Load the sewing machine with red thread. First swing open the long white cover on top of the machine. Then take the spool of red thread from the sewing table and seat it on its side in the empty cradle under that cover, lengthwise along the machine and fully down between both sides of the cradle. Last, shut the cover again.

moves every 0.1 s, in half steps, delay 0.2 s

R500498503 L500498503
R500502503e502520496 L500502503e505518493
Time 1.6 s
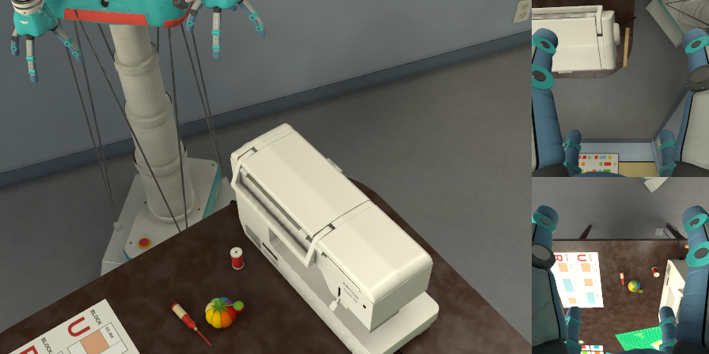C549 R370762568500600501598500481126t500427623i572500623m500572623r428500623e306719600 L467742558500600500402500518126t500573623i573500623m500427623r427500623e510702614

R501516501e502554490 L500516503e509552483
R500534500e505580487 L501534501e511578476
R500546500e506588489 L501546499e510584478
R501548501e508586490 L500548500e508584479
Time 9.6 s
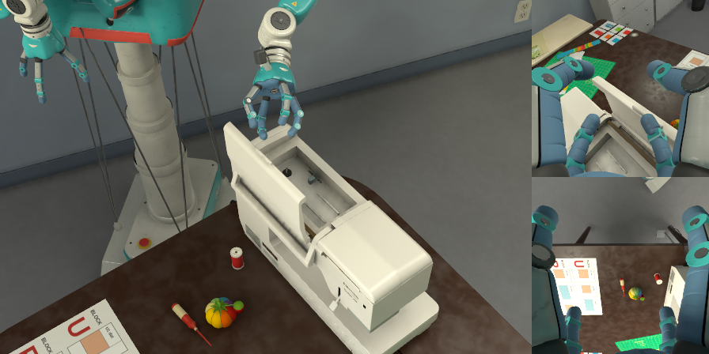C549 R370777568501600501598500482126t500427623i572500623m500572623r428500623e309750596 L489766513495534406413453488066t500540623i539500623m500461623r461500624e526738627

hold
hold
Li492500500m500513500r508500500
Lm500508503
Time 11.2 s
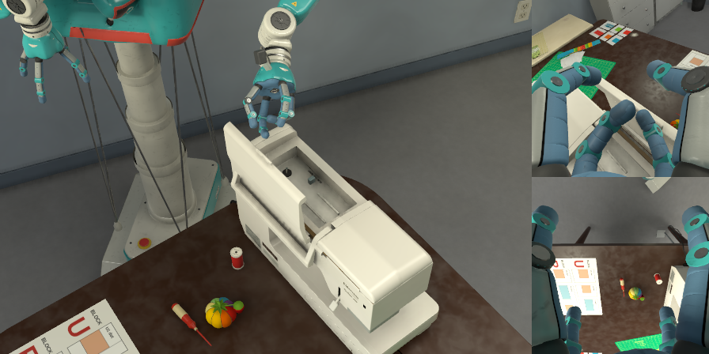C549 R370777568501600501598500482126t500427623i572500623m500572623r428500623e309750596 L489766513495534406413453488018t500540623i531500623m500508600r468500624e526738627

Lm500505488
Lm500502490
Lm500501493e496490501
Lm500500495
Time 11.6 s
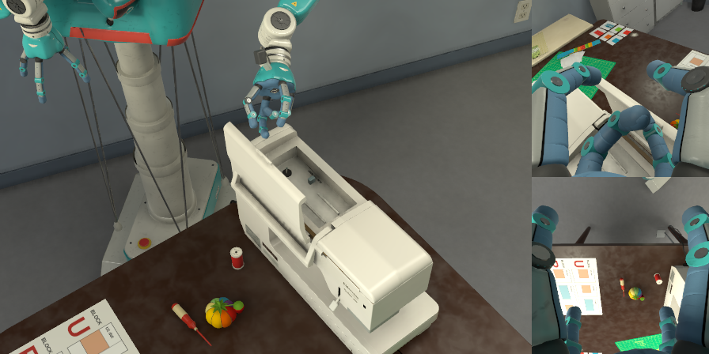C549 R370777568501600501598500482126t500427623i572500623m500572623r428500623e309750596 L489766513495534406413453488009t500540623i531500623m500517585r468500624e526738627

L500494503
hold
Le496490501
R501498501 L501496501
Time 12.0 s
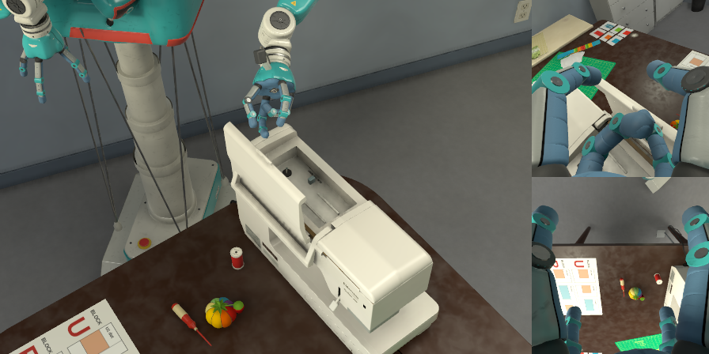C549 R370777568501600501598500482126t500427623i572500623m500572623r428500623e309750596 L489766513495534406413453488009t500540623i531500623m500517579r468500624e525737627

hold
hold
Le497492500
hold
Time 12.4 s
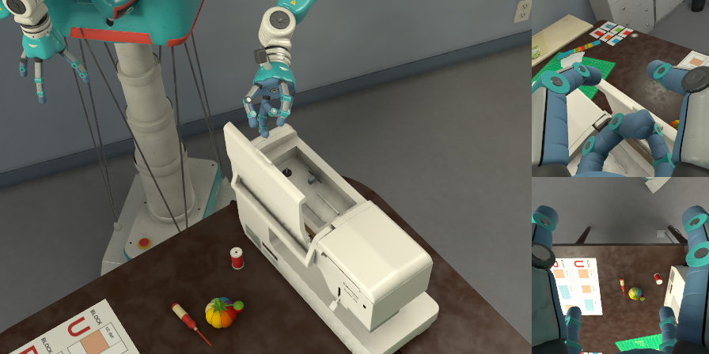C549 R370777568501600501598500482126t500427623i572500623m500572623r428500623e309750596 L489766513495534406413453488009t500540623i531500623m500517579r468500624e525736627

L494492503497506503500
L491496502495516507500
L483492505492528515500
L473488506488540522500
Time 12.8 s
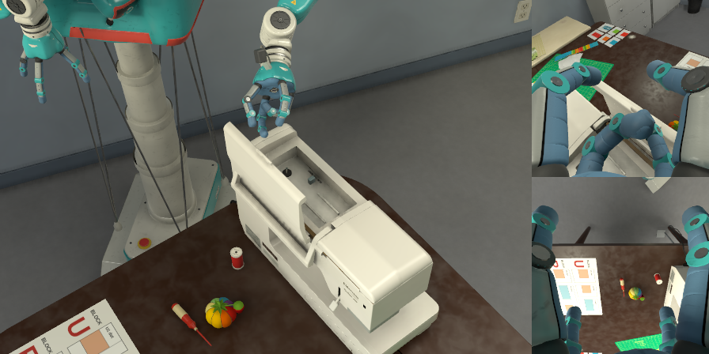C549 R370777568501600501598500482126t500427623i572500623m500572623r428500623e309750596 L488766513491533406413451492009t500540623i531500623m500517579r468500624e525735627

L458486511489546518500
L445488520495550510500
L439488523498548504500
L442494520507536496500
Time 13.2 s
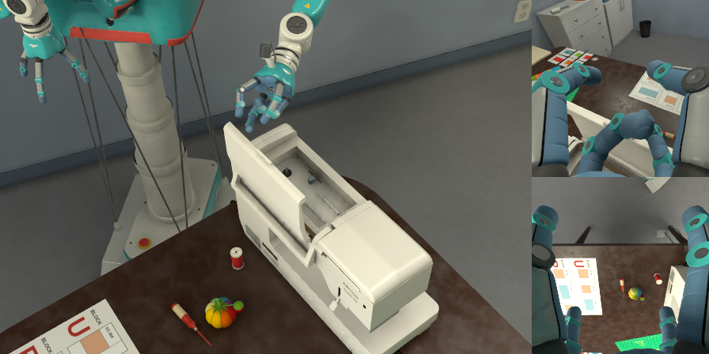C549 R370777568501600501598500482126t500427623i572500623m500572623r428500623e309750596 L480764515459523412422441521009t500540623i531500623m500517579r468500624e525736629

L444500516512526489500e485476481
L445500514513520485500e483474478
L441502516515520484500
L430518515525520474500
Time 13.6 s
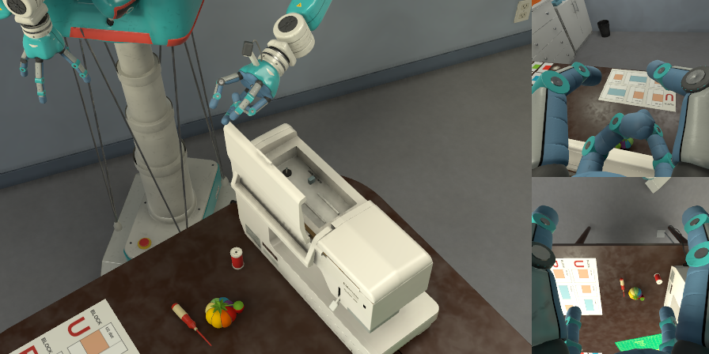C549 R370777568501600501598500482126t500427623i572500623m500572623r428500623e309750596 L467764519439530426427442537009t500540623i531500623m500517579r468500624e524734626

L416532511536516462500e442432439
L415546504539510454500e422426425
L424562499539504451500e406438418
L438576497538500449500e398456417
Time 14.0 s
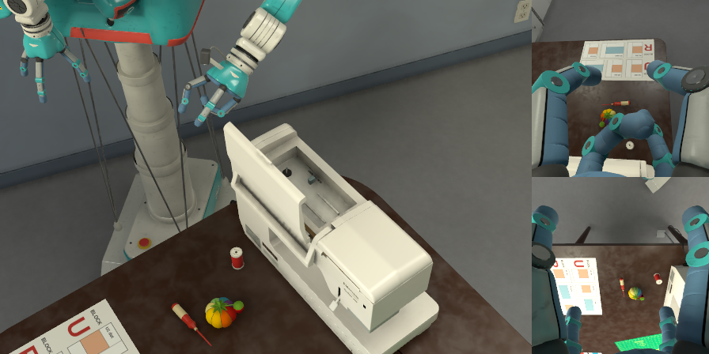C549 R370777568501600501598500482126t500427623i572500623m500572623r428500623e309750596 L451770522441558444419452535009t500540623i531500623m500517579r468500624e515723617

L449588498534500448500e395480414
L459600499530502446500e399508413
L466614501527502443500e407538412
L479620503523506444500e418562418
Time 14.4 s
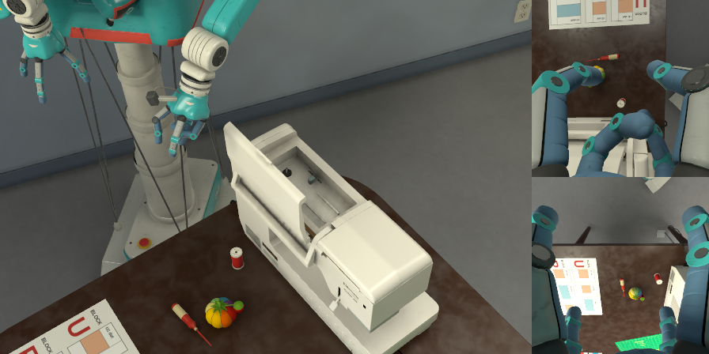C549 R370777568501600501598500482126t500427623i572500623m500572623r428500623e309750596 L438792521475591468405484527009t500540623i531500623m500517579r468500624e488714593

L491622505517510447500e423572430
L502624511511512450500e426574443
L509624516505514452500e427576453
L515622519501518453500e437586460
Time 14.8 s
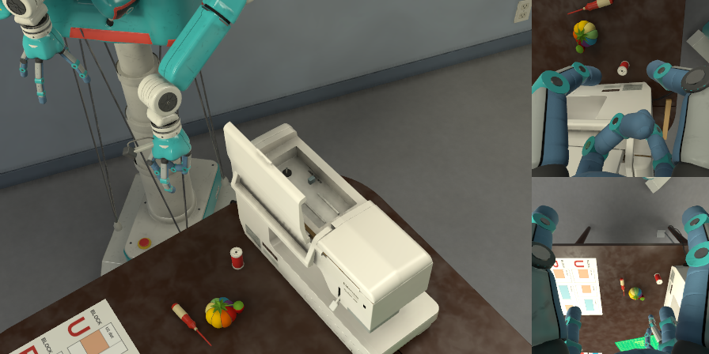C549 R370777568501600501598500482126t500427623i572500623m500572623r428500623e309750596 L436817522509598481406515531009t500540623i531500623m500517579r468500624e475725580

L519622521498518453500e444598468
L524622521492518456500e453602478
L529620523489518458500e460612485
L529612520483514464500e473616497
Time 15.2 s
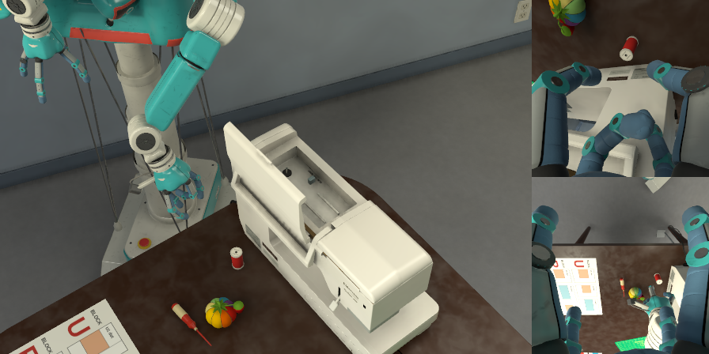C549 R370777568501600501598500482126t500427623i572500623m500572623r428500623e309750596 L440844526541589478422546542009t500540623i531500623m500517579r469500624e460744571

L528600516479510471500e478614506
L522576510480506478500e487594512
L515550505484502488500e488568511
L507524502490502495500e493532507
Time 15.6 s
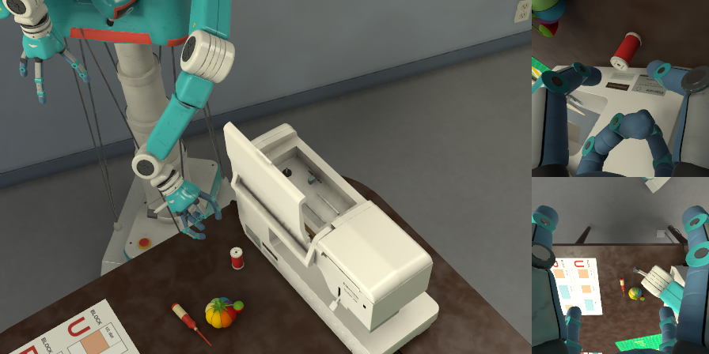C549 R370777568501600501598500482126t500427623i572500623m500572623r428500623e309750596 L447868529559572464441570541009t500540623i531500623m500517579r469500624e453769570

L501504501e496512501
hold
hold
L513506494
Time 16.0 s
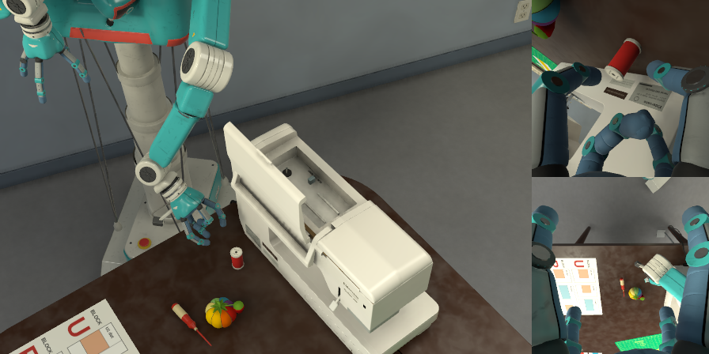C549 R370777568501600501598500482126t500427623i572500623m500572623r428500623e309750596 L448873529562567459445574538009t500540623i531500623m500517579r469500624e452778572

L523518487
L531526483500498500500
L532528482
L534528480
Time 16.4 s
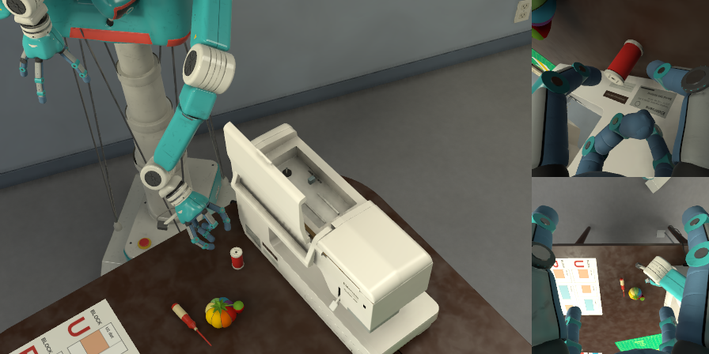C549 R370777568501600501598500482126t500427623i572500623m500572623r428500623e309750596 L451876527562567459444574538009t500540623i531500623m500517579r469500624e453780572

L534528480499500501500e514536512
L528524483e518536514
L525518486
L515508492
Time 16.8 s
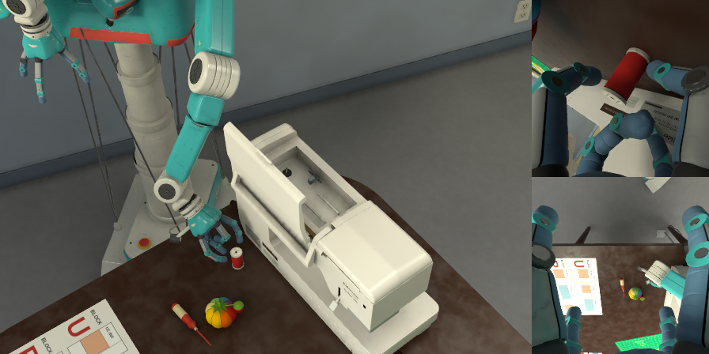C549 R370777568501600501598500482126t500427623i572500623m500572623r428500623e309750596 L459883522562567459444574537009t500540623i531500623m500517579r469500624e455787574

hold
hold
hold
Li491500500r508500500
Li491500502r510500501
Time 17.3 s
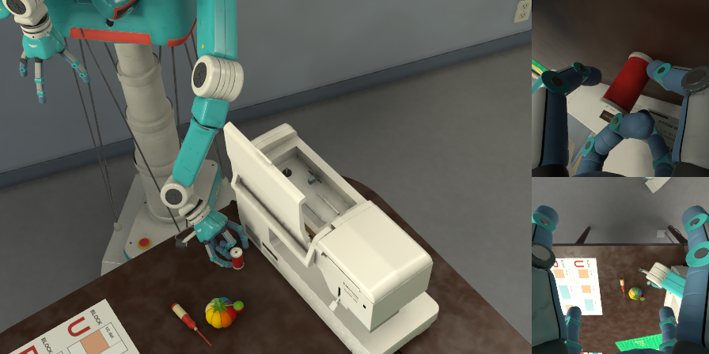C549 R370777568501600501598500482126t500427623i572500623m500572623r428500623e309750596 L461885521562567459444574537009t500540623i531500623m500517579r469500624e456791576

Li491500501r510500501
Li489500500r511500500
Lr509500499
Li493500499
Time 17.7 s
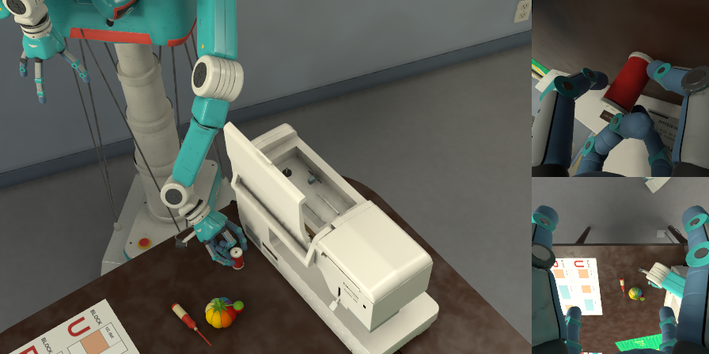C549 R370777568501600501598500482126t500427623i572500623m500572623r428500623e309750596 L461885521562567459444574537009t500540623i523500625m500517579r477500625e456791576

Li492500498r508500498
Li488500496r511500496
Li485500493r515500493
Li482500492r517500492
Li482500491r518500491
hold
L500494503
L500482503
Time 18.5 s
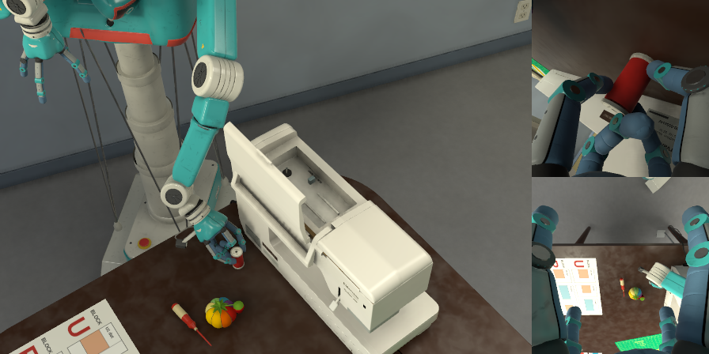C549 R370777568501600501598500482126t500427623i572500623m500572623r428500623e309750596 L461885521562567459444574537009t500540623i518500625m500517579r481500625e456791576

L499466501
L493448507499500499500
L487436512
L482430516
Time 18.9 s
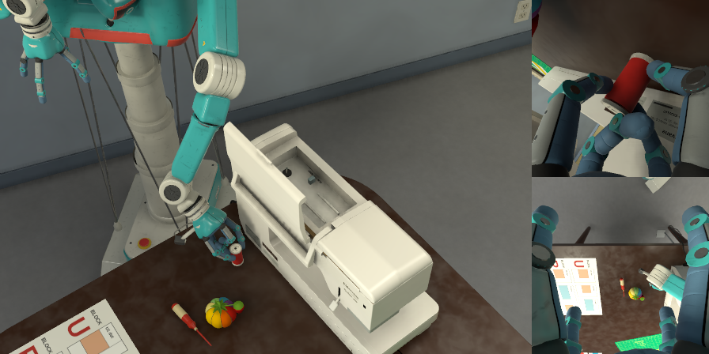C549 R370777568501600501598500482126t500427623i572500623m500572623r428500623e309750596 L461880521562567459444574537009t500540623i518500625m500517579r482500625e458788575

L481430517501500499500
L482442513
L488460511500500500500
L495480507
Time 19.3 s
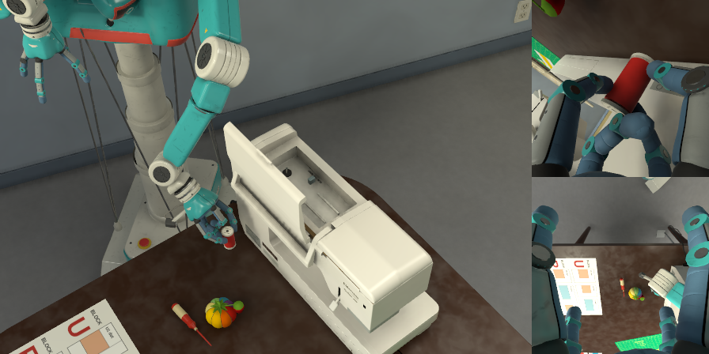C549 R370777568501600501598500482126t500427623i572500623m500572623r428500623e309750596 L457866524562567459445575537009t500540623i518500625m500517579r482500625e461775571

L500492503
hold
hold
L496488504497494508500
L490476507495488521500
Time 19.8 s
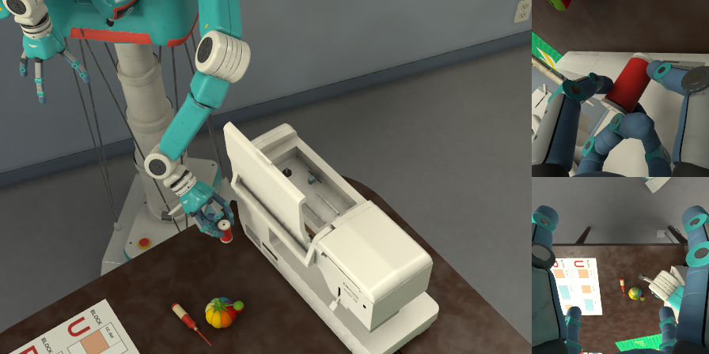C549 R370777568501600501598500482126t500427623i572500623m500572623r428500623e309750596 L455862525562567459444574537009t500540623i518500625m500517579r482500625e461770571

L484458509490480533500
L478446515488474543500
L469436520489468550500
L465428527489462553500
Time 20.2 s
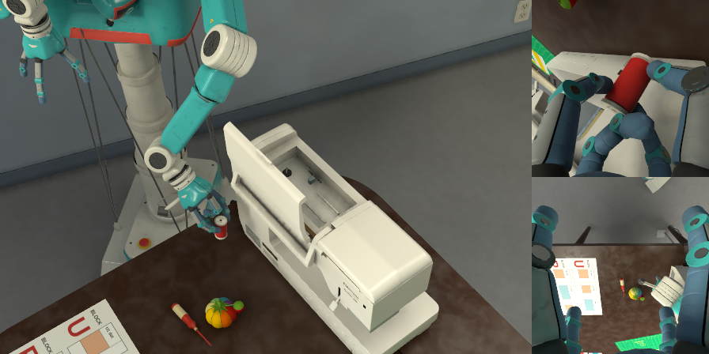C549 R370777568501600501598500482126t500427623i572500623m500572623r428500623e309750596 L453858526555574461431567528009t500540623i518500625m500517579r482500625e467765571

L463418534490460552500
L466414539493458549500
L472410547493454546500
L483406556495452545500
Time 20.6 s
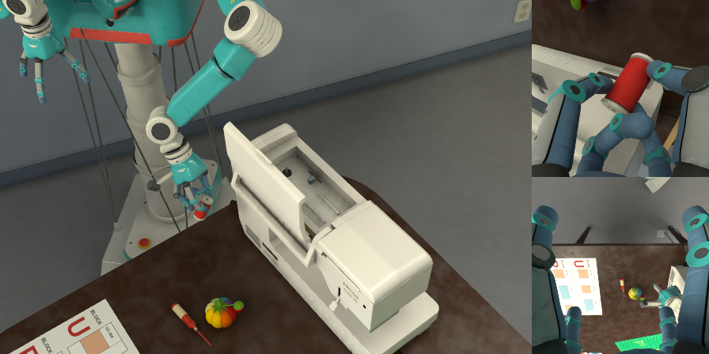C549 R370777568501600501598500482126t500427623i572500623m500572623r428500623e309750596 L445843531533588466407536501009t500540623i518500625m500517579r482500625e481754575

L503402562496450544500e574446555
L522402566498446540500
L545406564500444535500
L567414558498444531500
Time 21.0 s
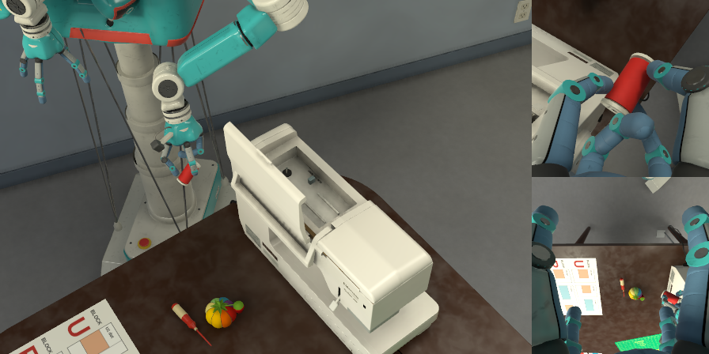C549 R370777568501600501598500482126t500427623i572500623m500572623r428500623e309750596 L441823543512595470406501466009t500540623i518500625m500517579r482500625e496743584

L587426545497444527500
L602436532496442522500
L611452513495440518500
L617470492494440514500
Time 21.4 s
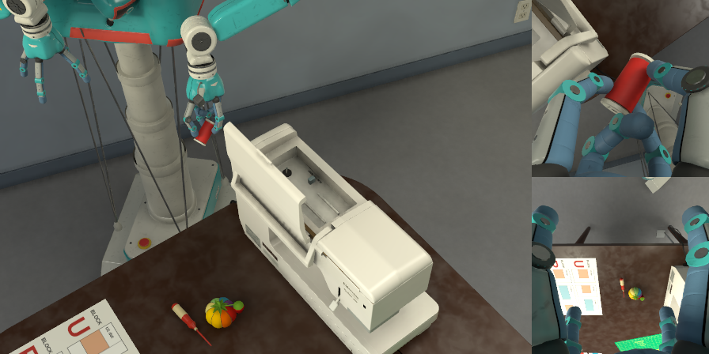C549 R370777568501600501598500482126t500427623i572500623m500572623r428500623e309750596 L457803556500595470436477427009t500540623i518500625m500517579r482500625e519735612

L615488466490440509500
L609504447486438505500
L595520432481438503500
L582532420477440502500
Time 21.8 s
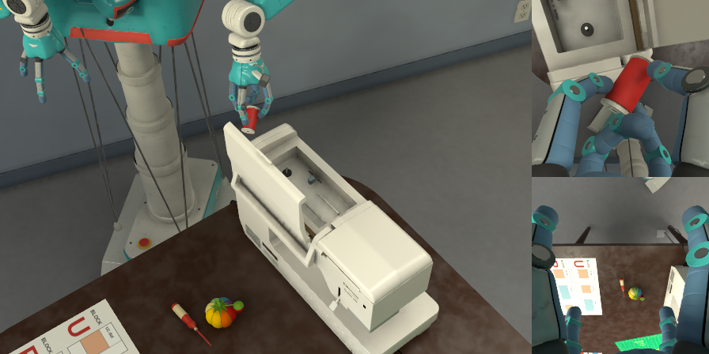C549 R370777568501600501598500482126t500427623i572500623m500572623r428500623e309750596 L479798554504594465472468410009t500540623i518500625m500517579r482500625e524736625

L566542415472442501500
L552546418467442500500e479516438
L536544430467448500500e476516438
L521538443467456500500
